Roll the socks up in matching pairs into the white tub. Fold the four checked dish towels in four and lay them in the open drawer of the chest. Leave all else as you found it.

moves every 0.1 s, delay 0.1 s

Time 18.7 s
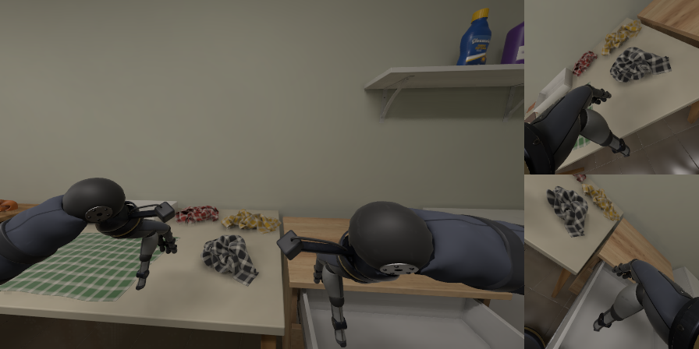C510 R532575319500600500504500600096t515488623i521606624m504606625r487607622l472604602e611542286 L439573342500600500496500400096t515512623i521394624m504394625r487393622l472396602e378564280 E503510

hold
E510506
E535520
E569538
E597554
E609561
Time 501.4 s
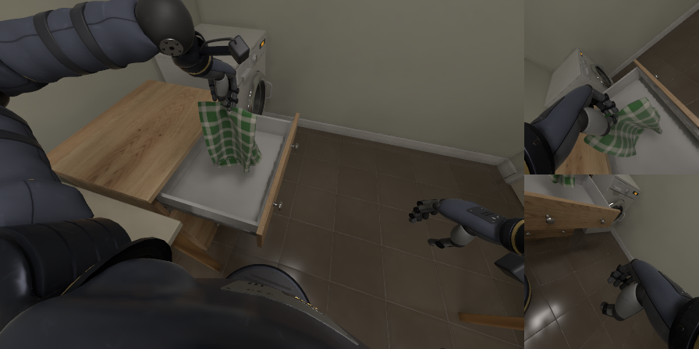C555 R599605281500600500478500597041t514519624i521574625m504575625r488575622l472577609e632535186 L479569350500600500469500405000t517454621i523439626m504440625r487445622l472444610e393532309 E518555

L498495480
L498497480
L498498480
L498498480
L498498481
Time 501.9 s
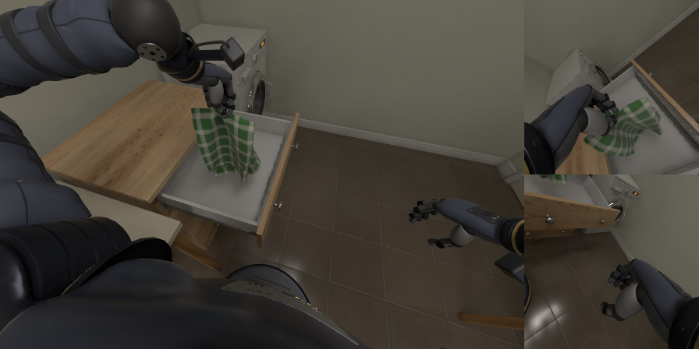C555 R599605281500600500478500597041t514519624i521574625m504575625r488575622l472577609e632535186 L478567338500600500469500405000t517454621i523439626m504440625r487445622l472444610e390531306 E518555

L498498481
L497499482
L497499482
L498499482
L498500484e497495495
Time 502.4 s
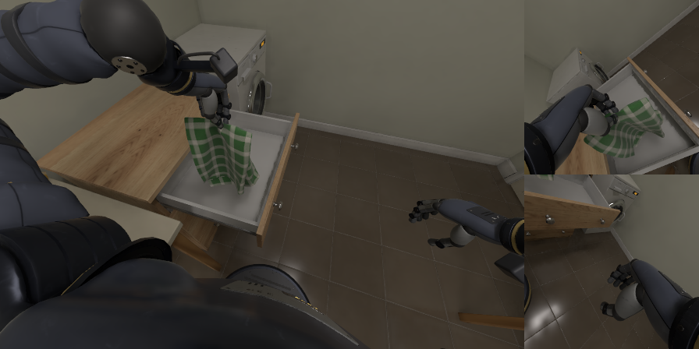C555 R599605281500600500478500597041t514519624i521574625m504575625r488575622l472577609e632535186 L477566329500600500469500405000t517454621i523439626m504440625r487445622l472444610e389531304 E518555

L498500490
hold
hold
hold
hold
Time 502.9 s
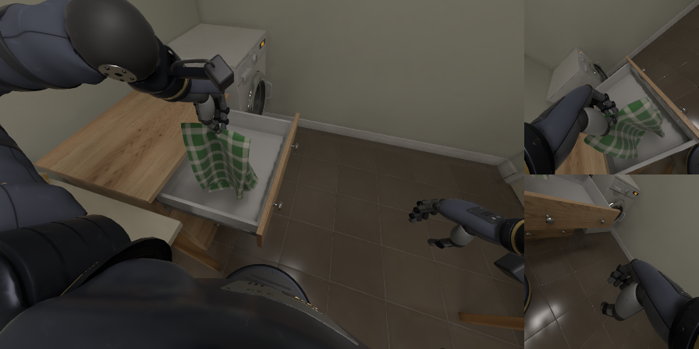C555 R599605281500600500478500597041t514519624i521574625m504575625r488575622l472577609e632535186 L476566325500600500469500405000t517454621i523439626m504440625r487445622l472444610e388530302 E518555

hold
B495500500
B484500500
B470500500
B458500499
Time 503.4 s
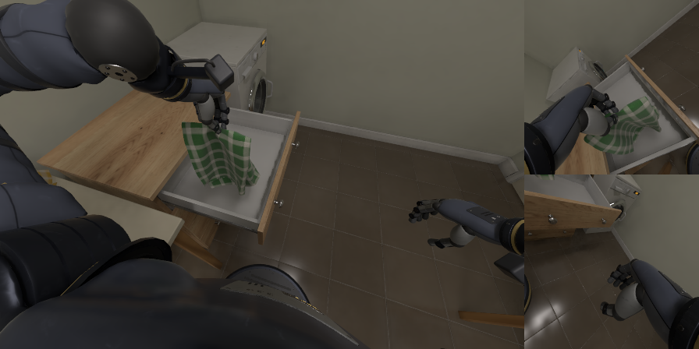C555 R599606281500600499478501597041t514519624i521574625m504575625r488575622l472577609e632535186 L476567325500600499469499405000t517454621i523439626m504440625r487445622l472444610e388530303 E518555

B448500498
B442500498
B440500499
B441500500
L500500500 B447500500
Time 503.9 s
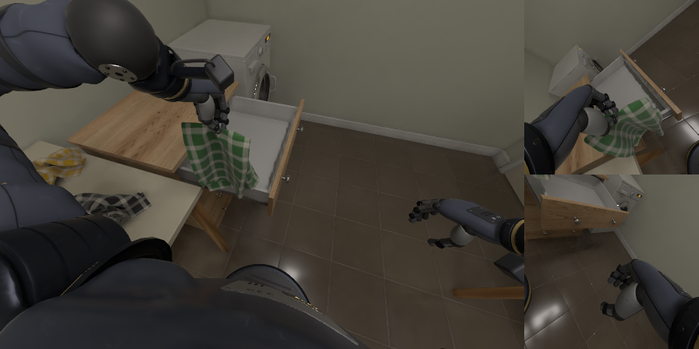C555 R599605281500600500478500597041t514519624i521574625m504575625r488575622l472577609e633535189 L476566325500600500469500405000t517454621i523439626m504440625r487445622l472444610e389530306 E518555

B456500500
B468500500
B481500500
hold
hold
